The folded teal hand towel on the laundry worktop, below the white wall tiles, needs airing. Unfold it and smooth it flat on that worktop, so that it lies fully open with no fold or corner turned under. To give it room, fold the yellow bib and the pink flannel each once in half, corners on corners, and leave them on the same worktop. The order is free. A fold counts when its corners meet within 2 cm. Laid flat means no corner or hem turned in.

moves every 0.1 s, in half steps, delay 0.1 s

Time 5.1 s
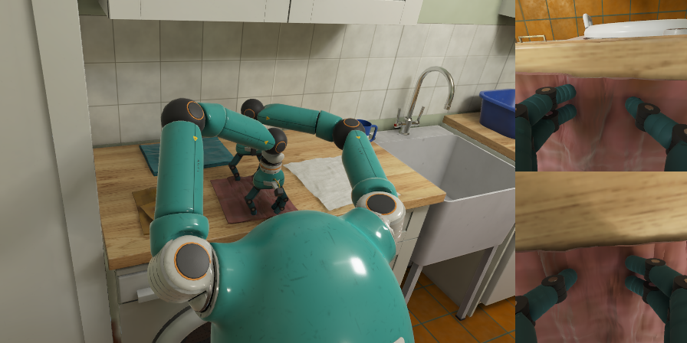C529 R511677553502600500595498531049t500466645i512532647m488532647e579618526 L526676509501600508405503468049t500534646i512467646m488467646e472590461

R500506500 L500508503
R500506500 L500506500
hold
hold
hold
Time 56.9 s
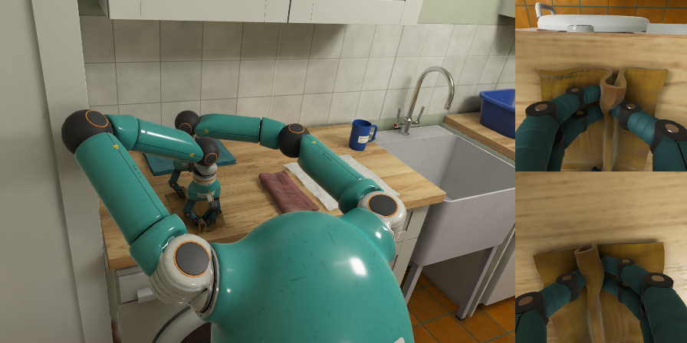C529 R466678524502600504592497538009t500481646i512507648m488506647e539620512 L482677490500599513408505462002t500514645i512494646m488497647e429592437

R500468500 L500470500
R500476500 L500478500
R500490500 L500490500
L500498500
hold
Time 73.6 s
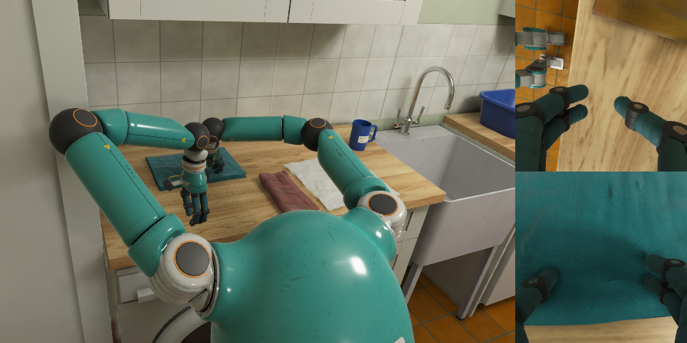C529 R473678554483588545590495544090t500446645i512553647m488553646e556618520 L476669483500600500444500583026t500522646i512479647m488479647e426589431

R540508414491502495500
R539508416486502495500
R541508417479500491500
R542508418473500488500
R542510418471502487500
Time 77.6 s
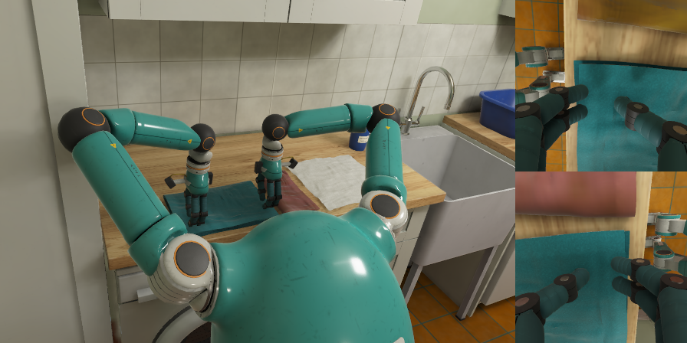C529 R525670510500600500543500410022t500479645i512518646m488519646e599603521 L475670484494600497457500590026t500522646i512479647m488479647e429590435

hold
Rm500501500
hold
L503500500
hold
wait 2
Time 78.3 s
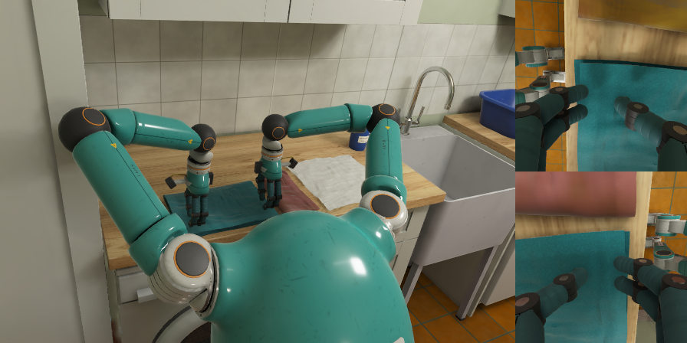C529 R525670510500600500544500410026t500478646i512521647m488521647e599603521 L476670484494600497457500590026t500522646i512479647m488479647e429590435

Le513482498
Le528460494
Le541448492
Le546448492
L500500500e549450492
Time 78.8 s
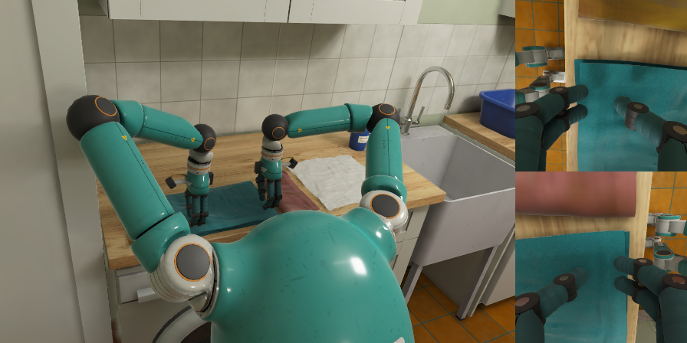C529 R525670510500600500544500410026t500478646i512521647m488521647e598603521 L476670484494600497457500590026t500522646i512479647m488479647e434583434

Le554452493
Le555454494
Le558458494
Le559464496
L499500499e544476498
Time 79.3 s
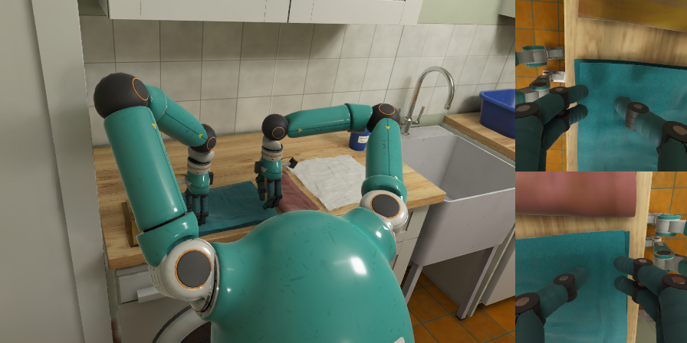C529 R525670510500600500544500410026t500478646i512521647m488521647e598603521 L476670484494600497457500590026t500522646i512479647m488479647e448570432

Le521488498
hold
hold
hold
R501512501500498500500t500498500i500502500m500502500 L496506502t500502500i500498500m500499500
R504524504t500501500i500499500m500499500 L490514504497502500500t500499500i500501500m500501500e483516512
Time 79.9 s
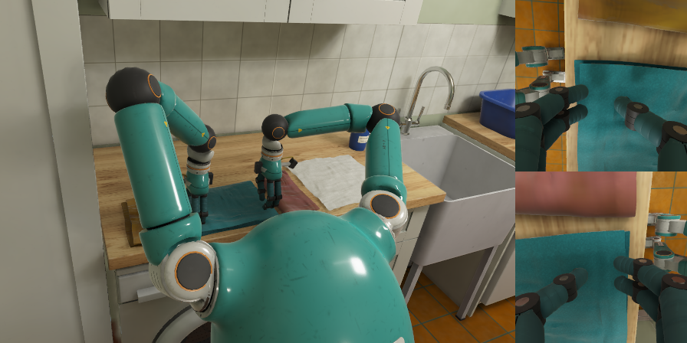C529 R525670510500600500544500410026t500478646i512521647m488521647e598603521 L476670484494600497457500590026t500522646i512479647m488479647e454567432

R503528503501498501500t500501500i500499500m500499500 L492520506t500499500e478522515
R501526501501498501500i500499500 L496520504497500500500e482520513
R501522499 L500520500e486516512
R500518500 L501518499e488512510
R499512501 L500512500
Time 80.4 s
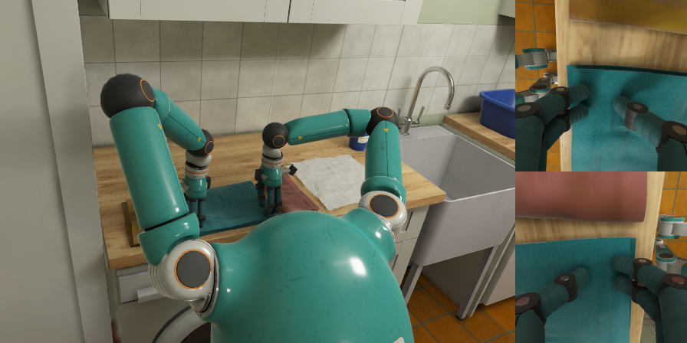C529 R526676510500600500545500411024t500479645i512520647m488520646e599606522 L474675485494600495457502590024t500521646i512480647m488479647e450572435

hold
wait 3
L500502500
R500502500t500499500 L500504500
R500504500
hold
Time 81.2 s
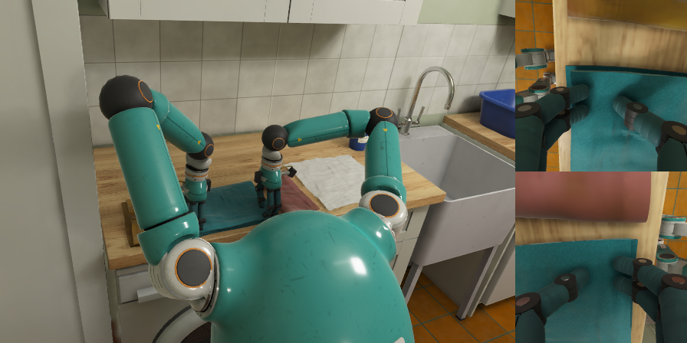C529 R526677510500600501545501411024t500479645i512520647m488520646e598606522 L474676485494600495457502590024t500521645i512480647m488480647e449573436

Lt500501500
L500504500
hold
Li500499500
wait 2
R499504501t500504500i500495500m500496500 L499502501t500496500i500505500m500505500
R497502503 L499502504e487510502
R496502504t500505500m500495500 L497504506t500495500e483514503
R496502504t500505500i500495500m500495500 L499504507t500495500i500505500m500505500e485512505
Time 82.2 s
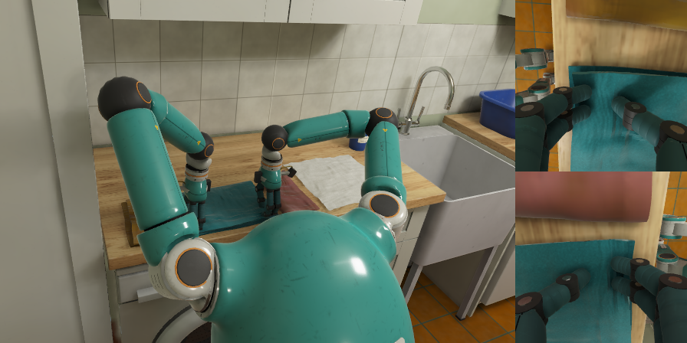C529 R525678510500600500545501411019t500481645i512517647m488518646e598606522 L474677485494600495457502590019t500519645i512483647m488483647e448573436

R496502504t500505500i500495500 Lt500495500i500505500m500505500e487510505
R496504504t500505500i500495500m500495500 L500502506t500495500i500505500m500505500
R496504504t500505500i500494500m500495500 L499504507t500495500i500505500m500506500e486512503
Rt500505500i500494500m500495500 L499502507t500495500i500506500m500506500e484514502
R497502503t500505500i500493500m500495500 Lt500494500i500506500m500507500e484514502
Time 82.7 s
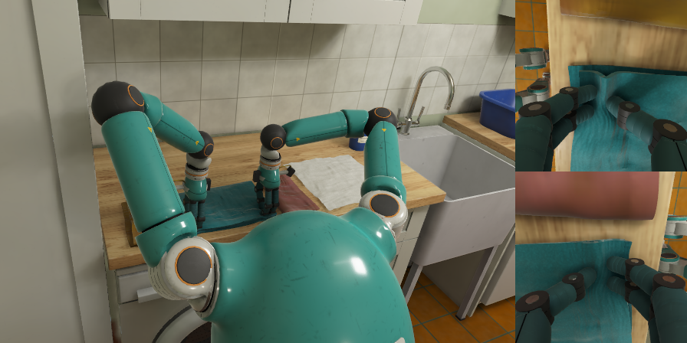C529 R525678511500600501545501411010t500486646i512514647m488513647e598606522 L474677486494600495457502590010t500514646i512488647m488485647e445576437

Rt500506500i500493499m500494500 L500504503t500494500i500506500m500508499
Rt500506499i500492498m500494499 Lt500493499i500507499m500509498
Rt500507499i500491498m500493499 Lt500498499i500508499m500504498
Rt500502499m500493499 Li500509498
Ri500497499m500493499 Lt500493497i500506497m500506498
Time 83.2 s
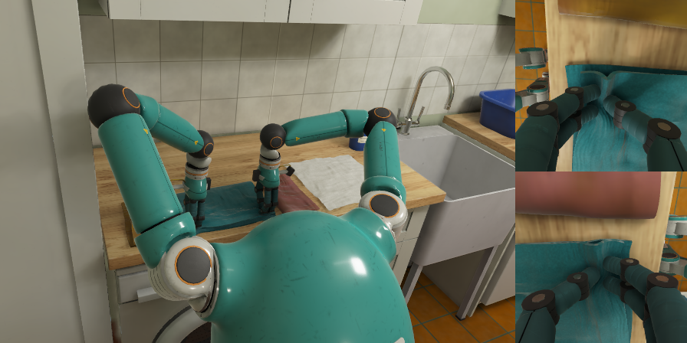C529 R524677511500600501545501411002t500490647i512510648m488509648e597606522 L474676487494600495457502590003t500511647i512492649m488490648e443578437

Rm500492499 Lt500488495i500509495m500509497
R500502503t500505498i500495498m500496498 L499502501t500484494i500511494m500511496
R499496501t500509497i500492497m500494497 L499494501e489506497
R499486501t500513494i500489495m500491495 L500484503t500486494e481510493
R497476500t500514494i500488495m500490495 L501476501e480510492
R499468499 L501470501e479508491
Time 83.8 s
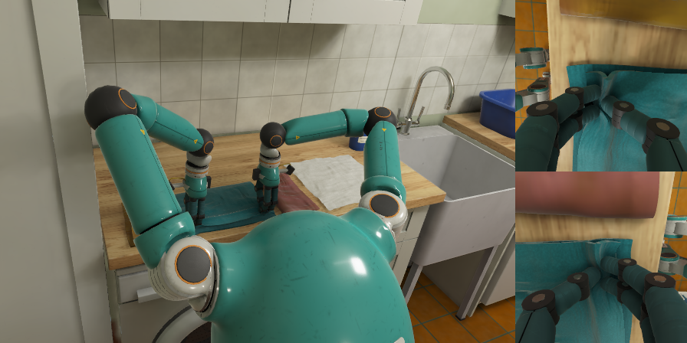C529 R524676512500600500545501411000t500491646i512507647m488506647e597606522 L474675487494600495457502590000t500509646i512492648m488492647e441579437

R497460497 L503462503e480508489
R497466497 L504466501e483508492
R499482499 L501482501
hold
L500502500
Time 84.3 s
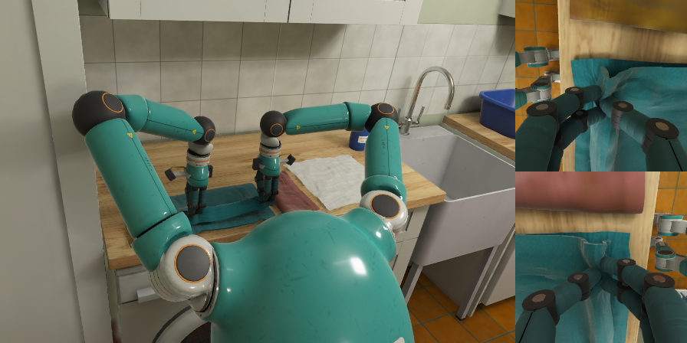C529 R523668511500600501545501411000t500491646i512506647m488506647e597602521 L475667487494600495457502590000t500508646i512492648m488498645e437581435

hold
hold
hold
R497486506504500501500 L499486504503500503500e497502497
R495470509509500505500t500511495i500491496m500492496 L499470510507500507500t500490495i500511495m500502499e493504496
R489454512514500508500t500510495 L498454517512500511500t500491496i500510496e493502496
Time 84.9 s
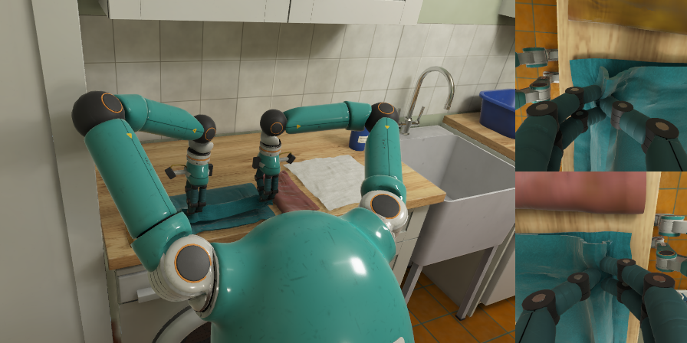C529 R523666512499600503545503411000t500491646i512506647m488506647e597602520 L474665488492600497457500590000t500508646i512492648m488498645e436581434

R488444516519502509500t500510496i500492497m500493497 L498444523513500515500m500501499e501494496
R485434522520502511500t500509496 L495434528516500518500t500492496i500509496e506496500
R484424529524502512500 L492424534517500522500e504500504
R482416533529500513500i500493497 L488416538520500525500e507498507
R481416537529500513500m500494497 L485418541520500525500t500492497m500500501e516492510
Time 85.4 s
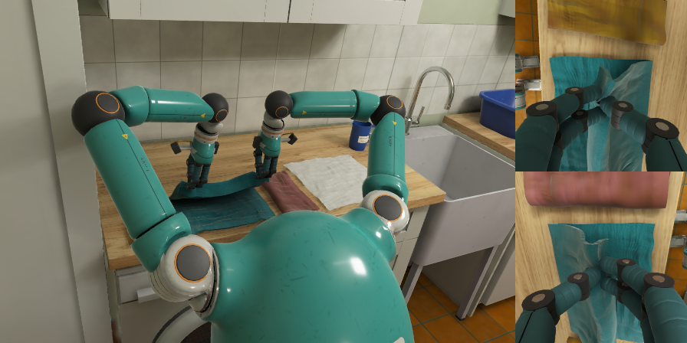C529 R519651517490598519543521412000t500491646i512506647m488506647e599595517 L473650494479597509459483589000t500508646i512492647m488498644e436581434

R480420541529502513500t500509496 L481420546519502526500i500508497
R478422546530502515500 L480422550520502528500t500493497
R477424547530500515500 L479424551522502526500
R477424550529500513500m500494498 L477426553520502525500i500509497
R474428553527500512500 L476428554522502524500e523492508
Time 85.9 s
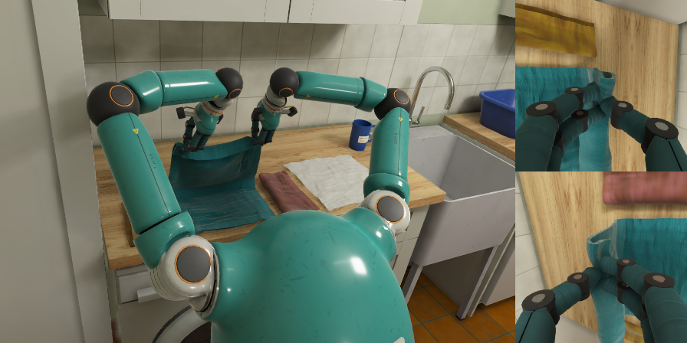C529 R513627531477586546537551423000t500491646i512506647m488506646e600589513 L467626509455585529468455583000t500508646i512492647m488498645e443576436

R474430556526500514500e493484490 L474430556522504521500e514502511
R473432557526502514500 L473432557524504518500
R473430557527502512500 L473432560527506515500
R473432557527500512500 L472434561527506512500e502504507
R473434560526500514500 L469436562527506512500e496512513
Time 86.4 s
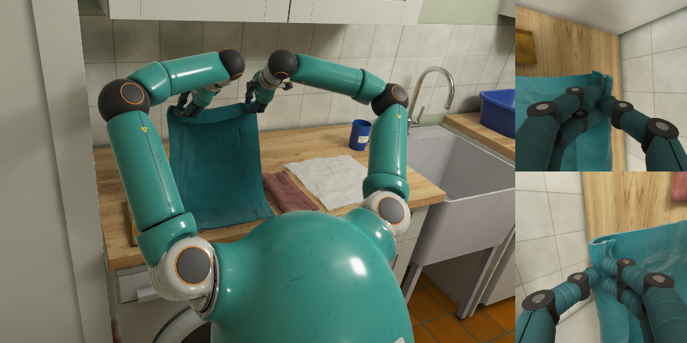C529 R506608546469569565530572437000t500491646i512506647m488505647e596586511 L460606525444568547480433572000t500508646i512493647m488498645e448575438

R472438564524500512500 L470440563527508512500
R469444564524502512500 L469444564530508512500
R472450561524502512500 L470448563531508511500
R473456557524500512500 L470456560529508511500
R474462556523500511500 L473464557526508511500
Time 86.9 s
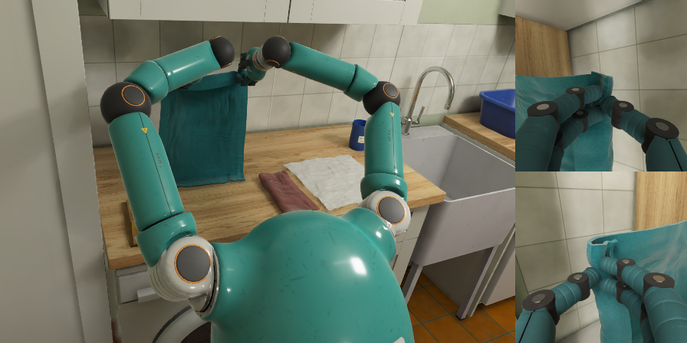C529 R499593562464552578522586453000t500491646i512506647m488505647e591585512 L452592540442550564490417555000t500508646i512493647m488498645e448578441

R476470551521500509500 L476472551524506509500t500492496
R480478544521500509500 L480478544521504509500
R483482539519500509500e489504503 L481482540519504509500
R485484533513502507500 L485484533516504507500
R488486524511500505500 L488488524513504504500
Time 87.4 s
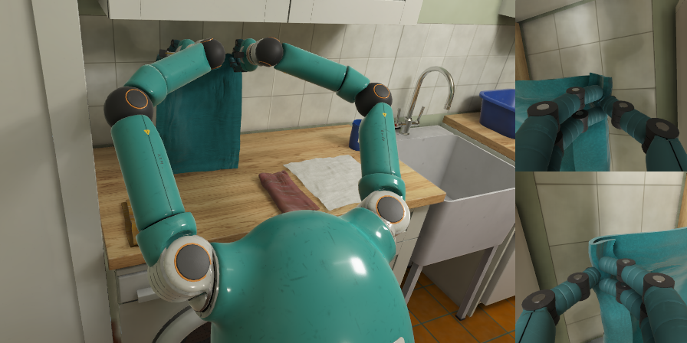C529 R493585575460533586514594470000t500491646i512506647m488504646e587587513 L446584554442530575500407537000t500508646i512493647m488498645e448581444

R493494513 L493494513
hold
L501498501501500501500
hold
hold
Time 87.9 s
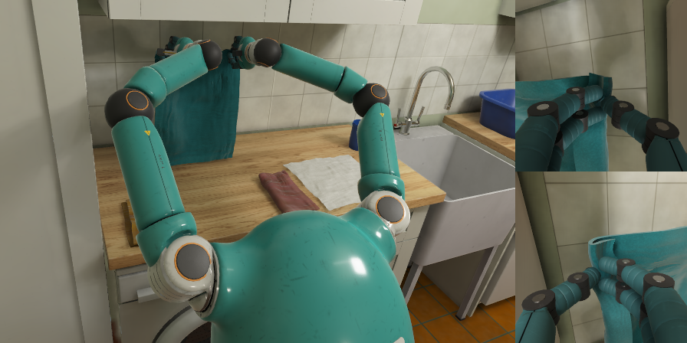C529 R491583579460528587512596475000t500491646i512506647m488504646e585587514 L445582558442525578502405532000t500508646i512494647m488498645e448582445

hold
hold
hold
hold
hold
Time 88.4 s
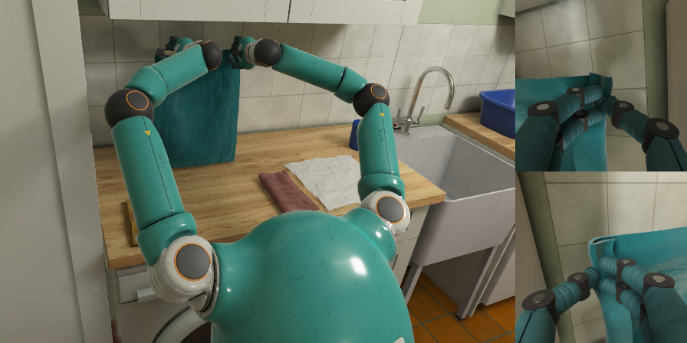C529 R491583579460528587512596475000t500491646i512506647m488504646e585587514 L445582558442524578502405532000t500508646i512494647m488498645e448582445

hold
hold
hold
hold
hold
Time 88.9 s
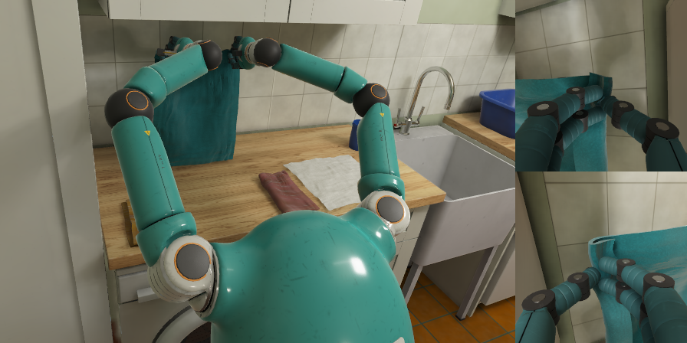C529 R491583579460528587512596475000t500491646i512506647m488504646e585587514 L445582558442524578502405532000t500508646i512494647m488498645e448582445

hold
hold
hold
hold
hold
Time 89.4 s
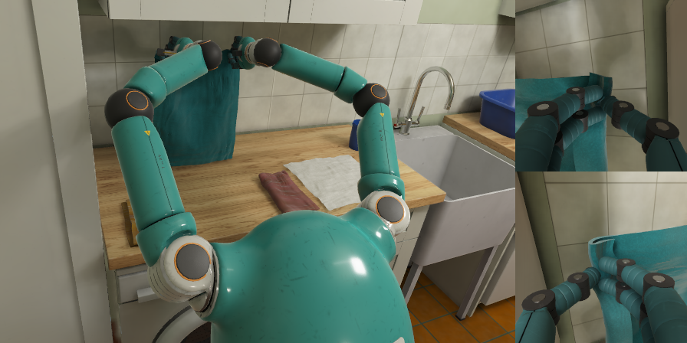C529 R491583579460528587512596475000t500491646i512506647m488504646e585587514 L445582558442524578502405532000t500508646i512494647m488498645e448582445

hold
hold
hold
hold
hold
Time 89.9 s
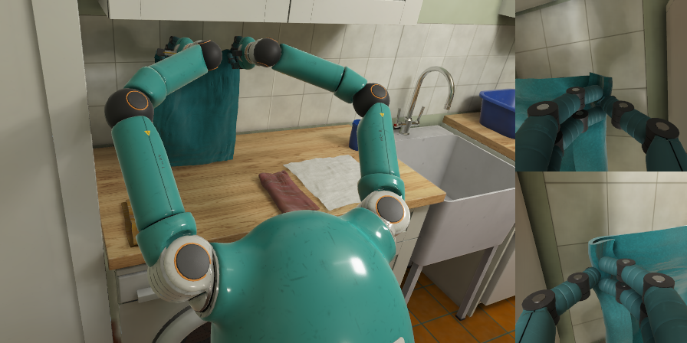C529 R491583579460528587512596475000t500491646i512506647m488504646e585587514 L445582558442524578502405532000t500508646i512494647m488498645e448582445

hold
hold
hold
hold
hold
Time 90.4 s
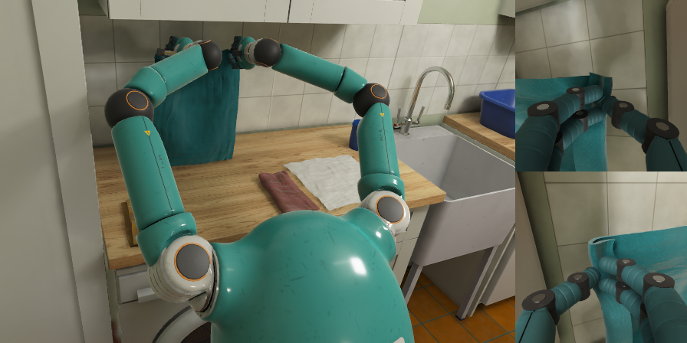C529 R491583579460528587512596475000t500491646i512506647m488504646e585587514 L445582558442524578502405532000t500508646i512494647m488498645e448582445

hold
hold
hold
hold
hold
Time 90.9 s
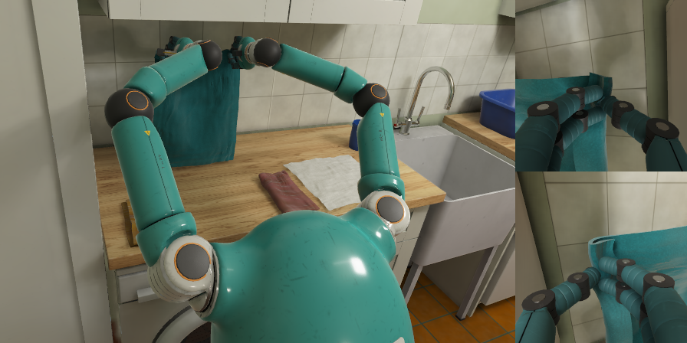C529 R491583579460528587512596475000t500491646i512506647m488504646e585587514 L445582558442524578502405532000t500508646i512494647m488498645e448582445

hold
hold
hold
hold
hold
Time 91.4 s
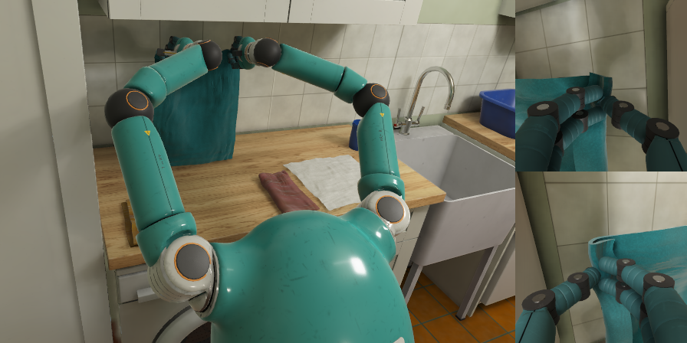C529 R491583579460528587512596475000t500491646i512506647m488504646e585587514 L445582558442524578502405532000t500508646i512494647m488498645e448582445

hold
R501500499 L500502497
R507508487 L507508484
R513516471500502500500 L512516470499500499500
R522526451 L522526454
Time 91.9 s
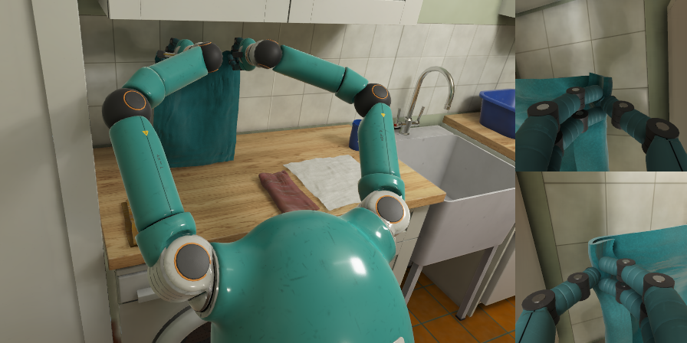C529 R492585577460528587512596475000t500491646i512506647m488504646e586587514 L445583555442525578502405532000t500508646i512494647m488498645e447582445

R527532437 L527536440497500497500e475484465
R532540429494502497500 L534542427494500497500e478482462
R536544421489500495500 L538546420492498500500e477494472
R536548419481500493500 L539550418487494502500e480506486
R536548421477500492500 L538548420486492503500e493498490
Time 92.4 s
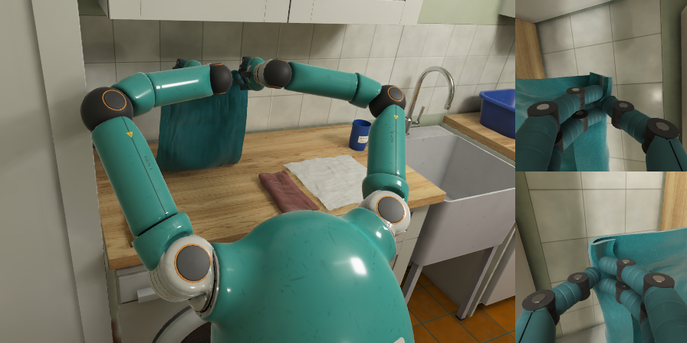C529 R500595558461533586513594470000t500491646i512506647m488504646e596587513 L454594537442528576502407536000t500508646i512494647m488498645e440579436

R536550421473500488500 L536552421486490503500
R536550421470498488500e522490488 L538552423486488506500
R534554424471498489500e521492490 L539556424485488507500
R534558427471498489500 L538560426485488507500
R532560429473500488500 L536562427485490505500e526490511
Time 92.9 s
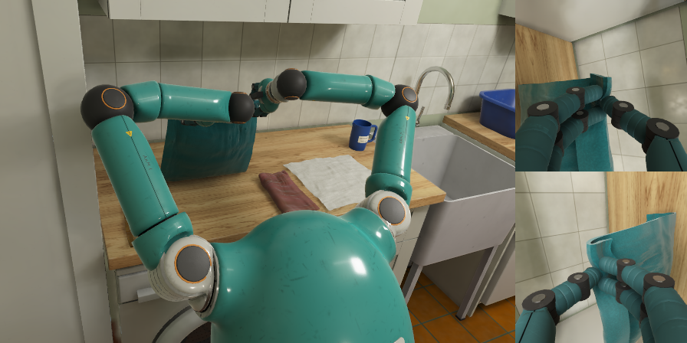C529 R510609537464556575522583449000t500491646i512506647m488504646e602585510 L464608516434534567503412547000t500508646i512493647m488498645e441578435

R531562430473500488500t500508497 L535564428484490502500e531486511
R531564430471498489500 L534564430483490500500e531490513
R531564433470498488500 L534566430482492496500e524498518
R530568434469500487500 L532568431479492491500e517506519
R528568436467500485500 L530568434477492486500e513508521
